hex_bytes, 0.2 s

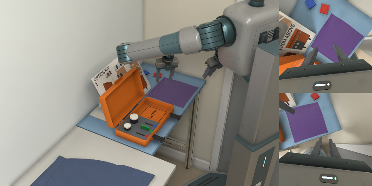R 411 1194 1872, -24 91 35, 83 0 56, 30. L 150 1224 1867, -6 97 24, 98 1 22, 70. Base. Camera 1337, 0 58 82, 100 0 0

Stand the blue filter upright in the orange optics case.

7FF8047FF800800800C379DD8B18B586B95E6FA748800800800
